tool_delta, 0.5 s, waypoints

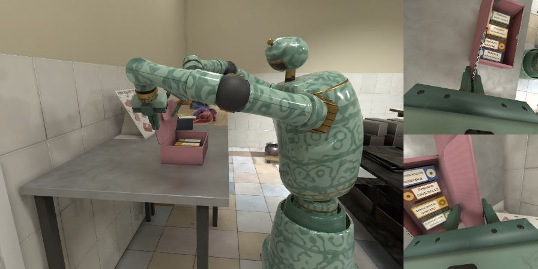R -146 135 952, -52 85 6, -85 -52 9, 47. L -166 165 784, 6 88 47, 99 -1 -11, 2. Base. Camera 1131, 0 25 97, 100 0 0

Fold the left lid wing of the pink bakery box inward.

R487507435507502501504 L500500500500500500498 B500500500
